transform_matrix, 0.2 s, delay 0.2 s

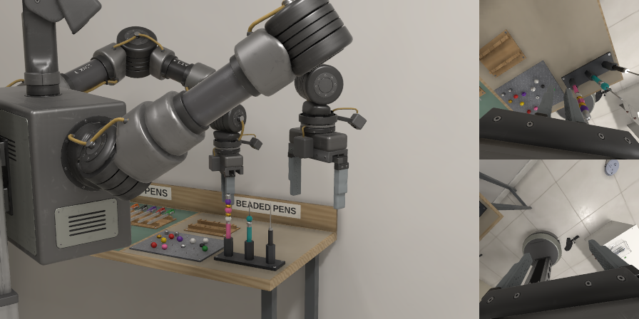R 428 -346 278, 0 0 -100, 0 -100 0, 110. L 572 144 140, 0 0 -100, -30 -95 0, 21. Camera -478 -1349 640, 58 79 -21, 81 -59 -1
right matrix: 1.000 0.000 -0.002 0.428 0.000 -1.000 0.000 -0.346 -0.002 0.000 -1.000 0.278; gripper: 0.110
left matrix: 0.953 -0.303 -0.002 0.572 -0.303 -0.953 -0.004 0.144 0.000 0.004 -1.000 0.140; gripper: 0.021

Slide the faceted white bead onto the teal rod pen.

right matrix: 1.000 -0.001 -0.001 0.428 -0.001 -1.000 0.000 -0.346 -0.001 0.000 -1.000 0.278
left matrix: 0.869 -0.495 -0.002 0.540 -0.495 -0.869 -0.003 0.212 0.000 0.004 -1.000 0.073
